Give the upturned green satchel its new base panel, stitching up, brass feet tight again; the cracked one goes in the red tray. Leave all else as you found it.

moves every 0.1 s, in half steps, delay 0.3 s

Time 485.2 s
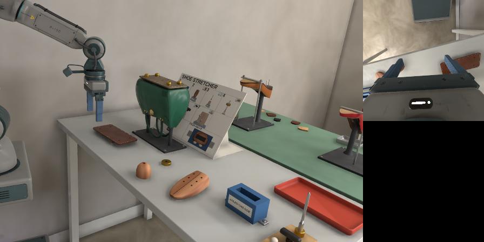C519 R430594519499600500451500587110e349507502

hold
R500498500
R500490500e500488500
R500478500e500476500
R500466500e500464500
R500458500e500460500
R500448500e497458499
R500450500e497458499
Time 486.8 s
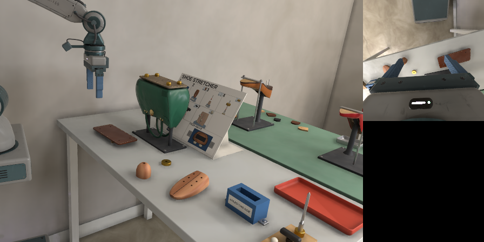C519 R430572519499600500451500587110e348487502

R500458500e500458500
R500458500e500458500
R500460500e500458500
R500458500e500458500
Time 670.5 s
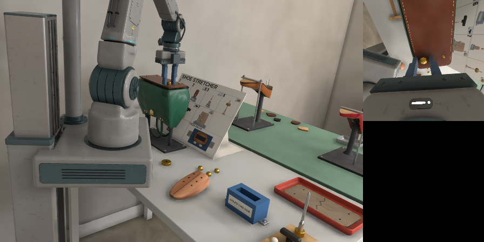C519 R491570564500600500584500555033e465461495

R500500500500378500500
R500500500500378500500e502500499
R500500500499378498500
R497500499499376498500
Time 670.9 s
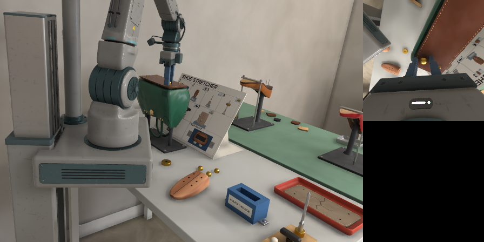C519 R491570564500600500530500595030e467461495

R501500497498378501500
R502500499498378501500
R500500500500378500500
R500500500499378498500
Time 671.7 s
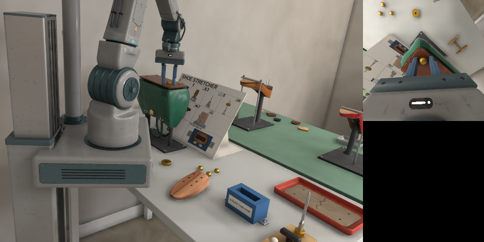C519 R491570564500600500400500498030e470461494

R500500500499378498500
R500498500498378501500
R499498498498378501500
R500500500500378500500
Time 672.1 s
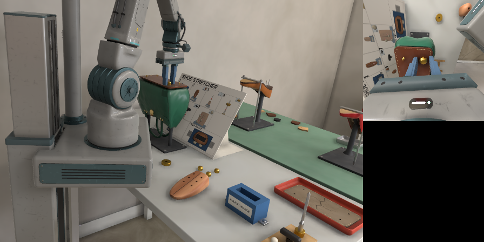C519 R491570564500600500431500428030e472461493

R500502500500376500500
R500500500499376498500e506500498
R500500500499378498500
R499500498500386500500
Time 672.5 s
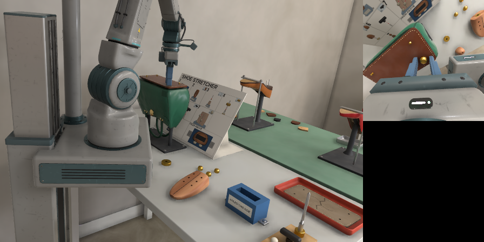C519 R491570564500600500513500401030e475462492

R501500497500428500500
R502500499500474500500
R498500501500496500500
hold
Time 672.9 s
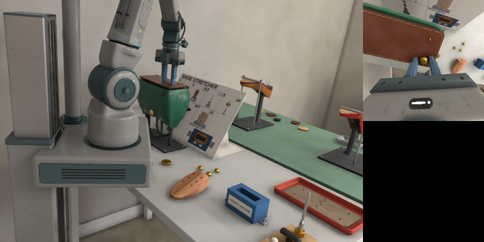C519 R491570564500600500588500453030e477462492

R500498500500508500470
R500498500500550500500
R500500500500596500500
R500498500503618501500
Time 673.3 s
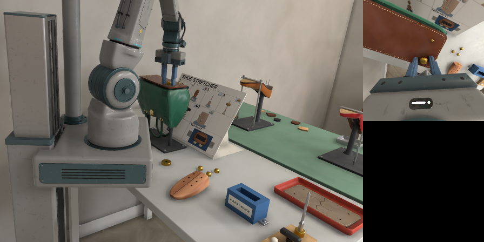C519 R491570564500600500591500458030e478462491

R500498500503622501500
R500498500500622500500
R500498500500622500500
R500498500501622502500
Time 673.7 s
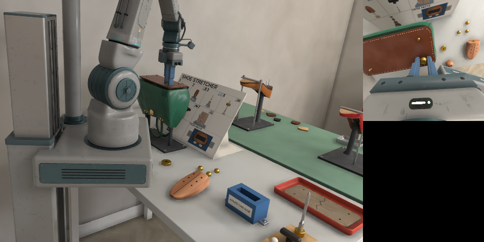C519 R491570564500600500553500415019e476462492

R500498500503622501500
R500498500502624499500
R499498498500624500500
R499498498500622500500
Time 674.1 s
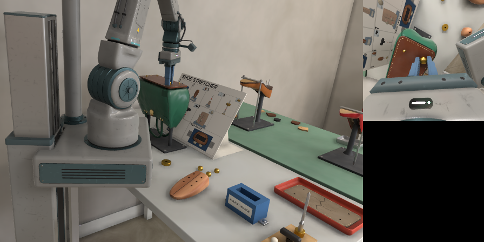C519 R491570564500600500457500410019e474461493

R499498498502622499500
R499498498502622499500
R499498498503622501500
R499498498501622502500
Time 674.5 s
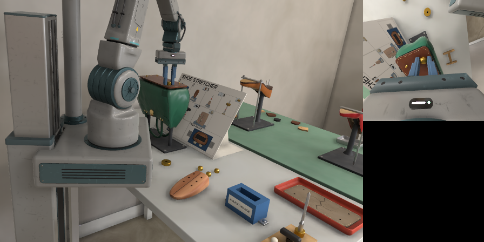C519 R491570564500600500403500478019e472461494

R497498499501622502500e483500506
R497498499501622502500
R497498499501622502500
R497498499501622502500
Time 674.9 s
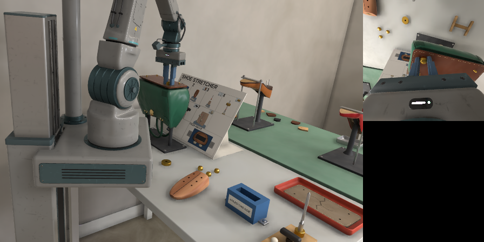C519 R492570564500600500422500562019e470461494

R497498499503622501500
R497498499503624501500
R497498499503624501500
R497498499501622502500
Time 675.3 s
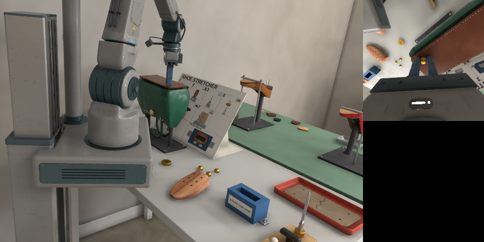C519 R492570564500600499499501600019e467461495

R498498501500606500514
R498498501500522500511
R500500500500432500500
R501500497500388500500
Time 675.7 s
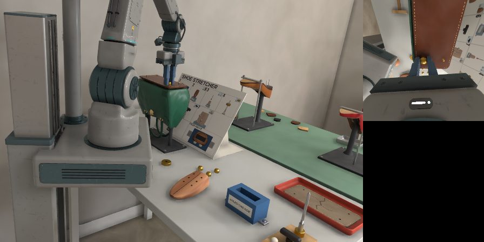C519 R492570564500600500577500563021e465461496

R499500498500378500500
R500500500500376500500
R500500500500378500500
R500500500500378500500
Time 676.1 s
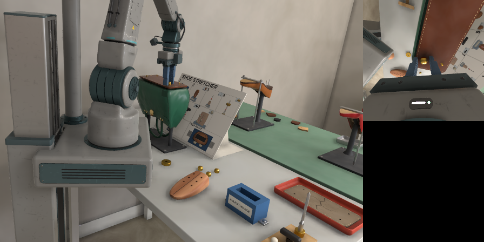C519 R491570564500600500541500591030e466461495

R500500500497378499500
R502500499497378499500
R500500500500378500500
R500500500500378500500
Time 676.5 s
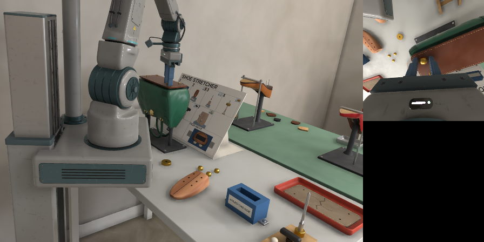C519 R491570564500600500454500589030e468461494

R500500500499378498500
R500500500499378498500e502500499
R500500500498378501500
R499500498498376501500
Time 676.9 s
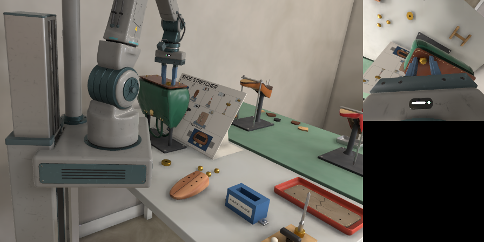C519 R491570564500600500405500531030e470461494

R502500499500378500500
R502500499500378500500
R500498500499378498500
R500500500499378498500
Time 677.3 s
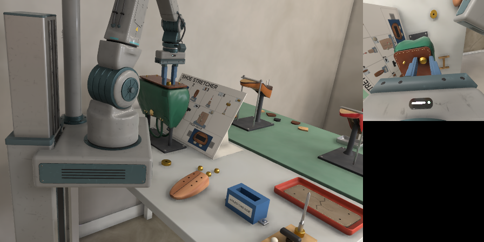C519 R491570564500600500423500436030e472461494

R500500500500378500500
R499500498500378500500
R500500500500378500500
R500500500499378498500
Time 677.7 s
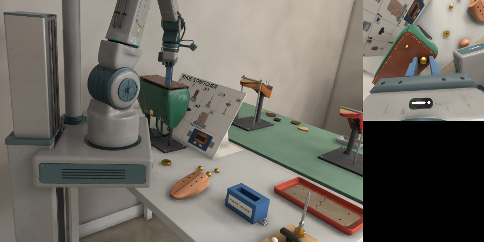C519 R491570564500600500502500400030e474461493

R500500500499386498500
R499500498498426501500
hold
R500500500500496500500
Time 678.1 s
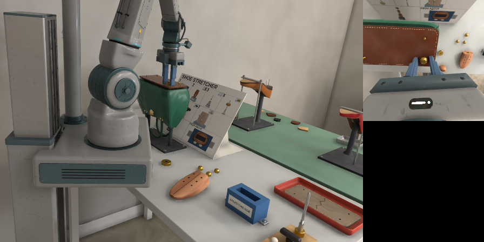C519 R491570564500600500572500431030e477462492

hold
R500500500500508500470
R502500499500548500500
R500500500500592500500
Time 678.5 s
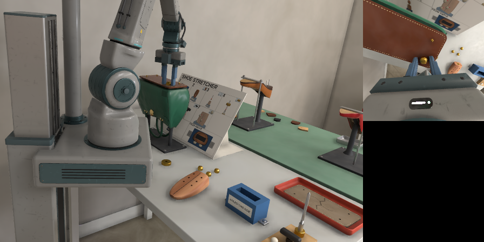C519 R491570564500600500591500458030e479462491

R500500500502614499500e478498504
R500500500502616499500
R500498500503616501500
R500498500501618502500
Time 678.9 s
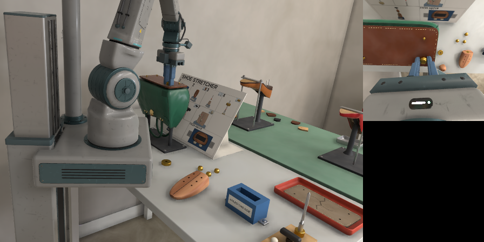C519 R491570564500600499564500423018e477462492

R500498500501618502500
R500498500502618499500
R500498500502618499500
R499498498502618499500
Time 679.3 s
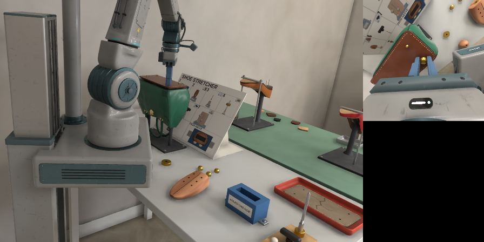C519 R491570564500600500483500401018e474462493

R499498498503616501500
R499498498503616501500
R499498498500618500500
R499498498500618500500
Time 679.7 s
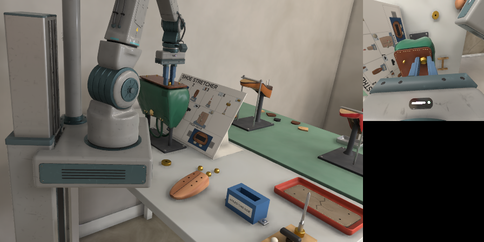C519 R491570564500600500414500449018e472461493

R499498498501618502500
R497498499501618502500
R497498499501616502500
R497498499501616502500
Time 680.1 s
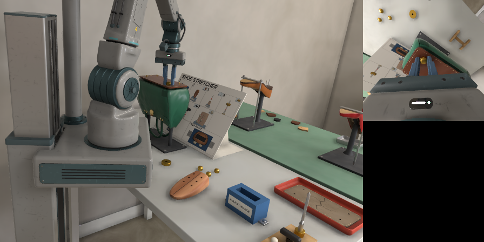C519 R492570564500600500405500531018e470461494

R497498499501618502500
R497498499503618501500e484498504
R497498499503616501500
R497498499502616499500
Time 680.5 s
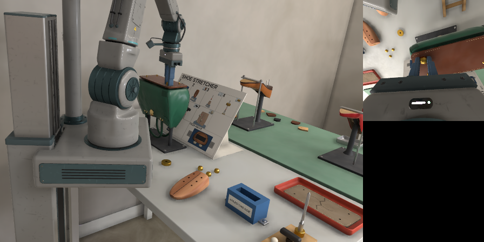C519 R492570564500600500452500588018e469461495

R497498499501608502500
R497498499501596502500
R498498501500580500500
R499498498500566500500
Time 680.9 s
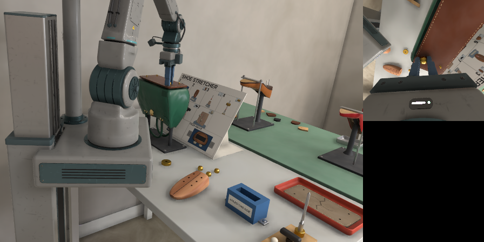C519 R492570564500600500544500590018e466461496

R499498498502550499500
R499498498502538499500
R499498498500526500500
R499498498498518501500
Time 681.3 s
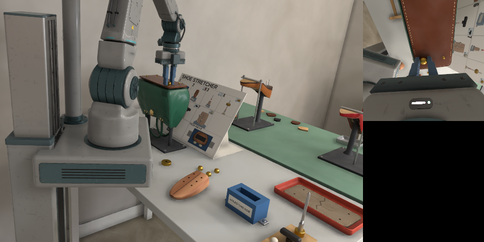C519 R491570564500600500584500554019e465461496

hold
hold
hold
R499500498500520500500
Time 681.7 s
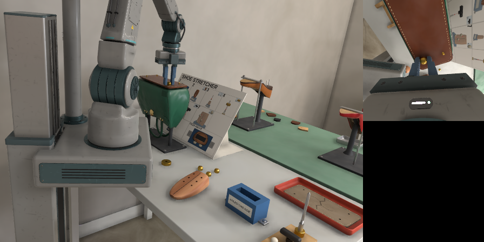C519 R491570564500600500592500539018e465461496

R499500498502540499500
R499500498500544500500
R499500498500536500500
R497500499500526500500
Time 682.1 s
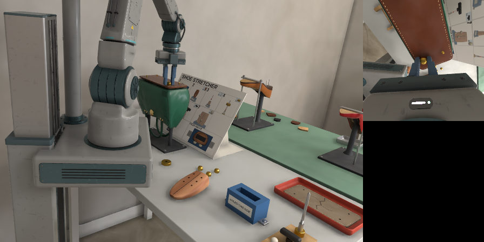C519 R491570564500600500595500530019e464461496

R497500499500518500500
R497500499500510500500
hold
R497500499501502502500
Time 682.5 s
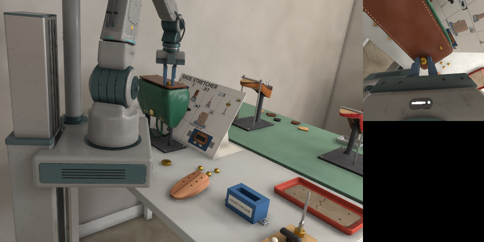C519 R491570564500600500600500509019e464461496

hold
hold
R499500498500500500514
hold
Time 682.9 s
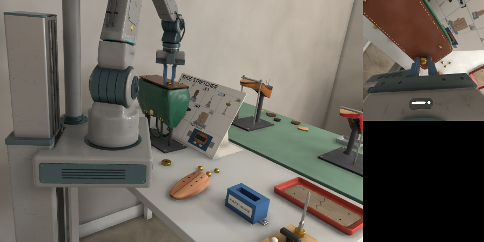C519 R491570564500600500600500505019e464461496

hold
hold
R500496500
R500480500500498500500
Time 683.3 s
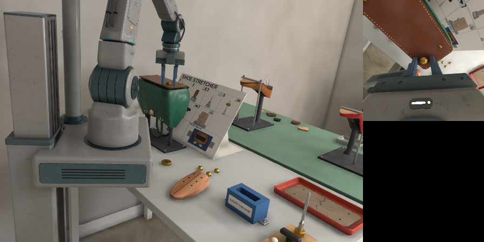C519 R491570563500600500600500505033e464461496

R503462497500492500503
R519452478500472500500
R540454453500448500500
R561486430498424501500
R569526418498408501500
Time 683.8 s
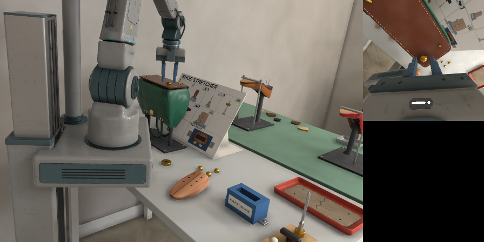C519 R491566563500600500600500507033e463460494

R567562423497400499500
R556582434499396498500
R548592445500394500500
R543594451500394500500
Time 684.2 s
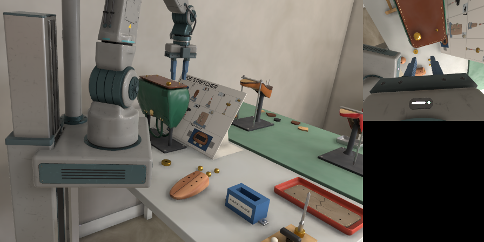C519 R503563550500600500584500555036e465458485

R542596454499394498500
R540596455499394498500
R540600455499394498500
R540604455499396498500
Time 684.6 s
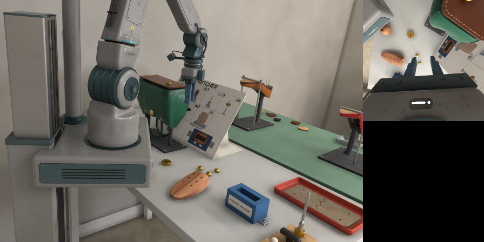C519 R514582538499600500523500597036e473461491

R539608455499396498500
R536612459498400501500
R528610468500414500500
R519600478500432500500
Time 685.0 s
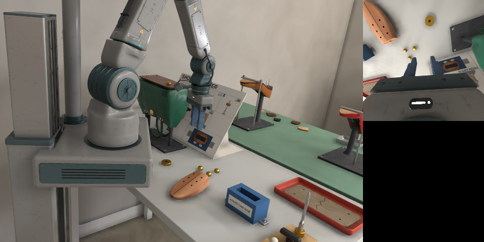C519 R522603528500600500449500586036e490468499

R508576488499460498500
R503550497499484498500
R500524500
hold
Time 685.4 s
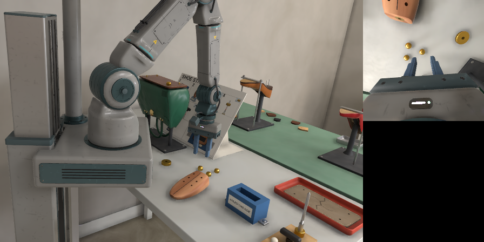C519 R528626521499600500408499538036e512483504

hold
hold
R499510498
R499520498
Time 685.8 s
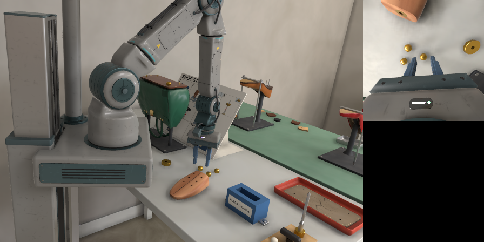C519 R529633521500600500405500532036e516488508

R499522498
R500518500
R500512500
R500504500
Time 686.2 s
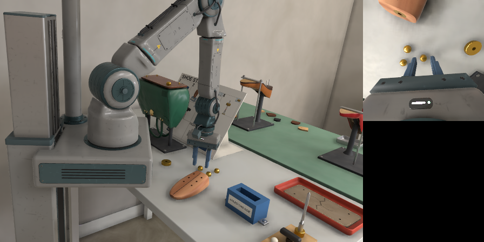C519 R528635521500600500405500532036e517490510

hold
R499498498502500499464
hold
R500500500
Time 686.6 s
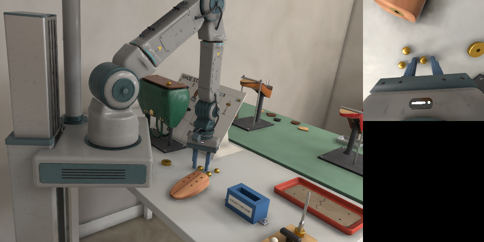C519 R528638521500600500405500532036e518492511

hold
hold
hold
R500480500500496500500
R499456503500488500500
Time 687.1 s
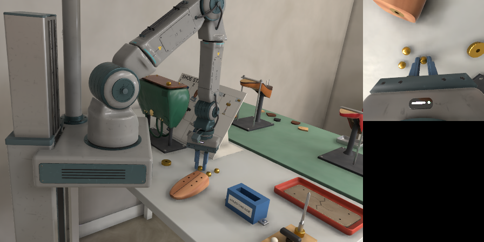C519 R528638521500600500405500532018e518492511

R497426510498472501500
R495406519498454501500
R489390532500438500500
R483384539500428500500e437432430
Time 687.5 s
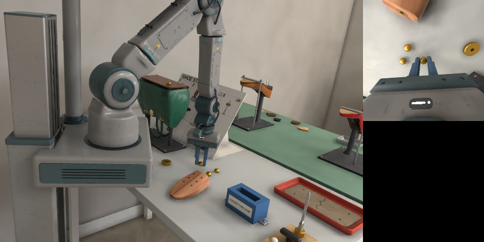C519 R528632521500600500403500526018e516488508

R479382545498420501500e436442434
R475384552498414501500e439452442
R473388558500412500500
R466392562501410502500
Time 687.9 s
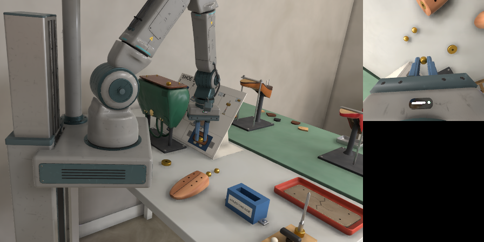C519 R525608528500600500402501479018e504473495

R460396569499406503500
R458402576498404501500
R453408580500404500500
R449414584501404502500
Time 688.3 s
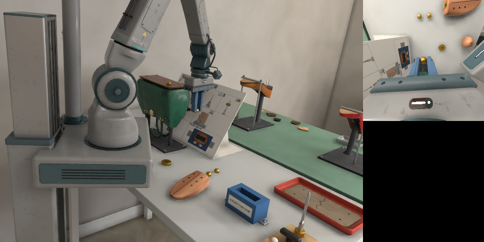C519 R519585540500600500435500424018e491465485

R443422590501404502500
R440432596498404501500
R435446600500408500500
R432458601500412500500
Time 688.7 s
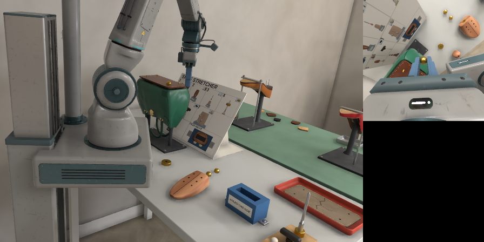C519 R509565557500600500500500400018e486462484

R428472603500414500500
R427488605500418500500
R429512604501424502500
R432530597501432502500
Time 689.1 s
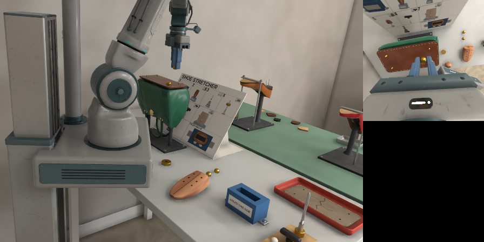C519 R495554578501600500563499422018e492467492

R447546574500448500500
R463552548502466499500
R483546522502484499500
R496534506
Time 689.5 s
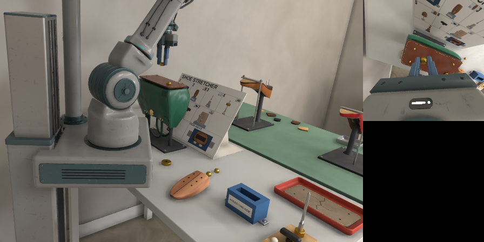C519 R480557599500600499594500466018e499479512

R502518499
hold
hold
R499500498
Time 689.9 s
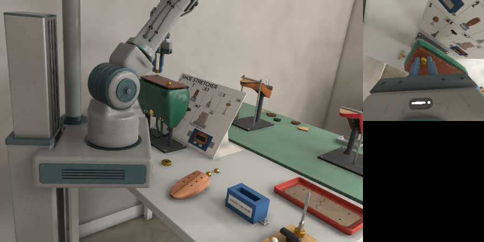C519 R477566603500600500597499476018e499485521

hold
R499504498
R499506498
R499508498
R499510498
R499510498
